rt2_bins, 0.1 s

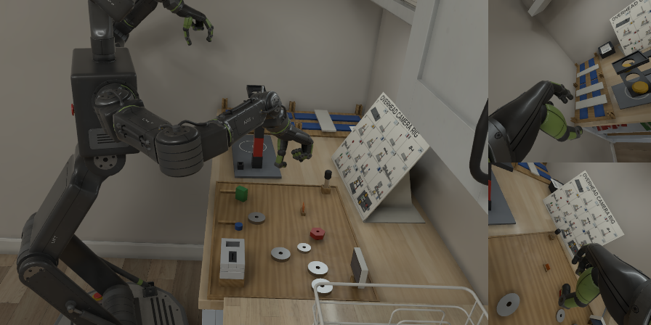R 493 -318 1065, 6 -10 -99, 95 32 3, 29, tips 16 17 107, 16 77 108, 6 44 75, -10 40 66, -22 39 60. L 372 377 1247, 17 2 -99, -98 -8 -17, 60, tips 15 -10 124, 24 -84 126, 6 -85 126, -10 -40 66, -21 -39 59. Base. Camera 5 -1378 1667, 28 84 -46, 96 -28 5

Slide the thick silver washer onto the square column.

0 127 114 117 130 129 115 179 128 128 128 128 128 128 128 128 128 128 128 128 128 128 128 128 128 128 128 128 128 97 128 128 128 128 128 128 128 128 128 128 128 128 128 128 128 128 128 128
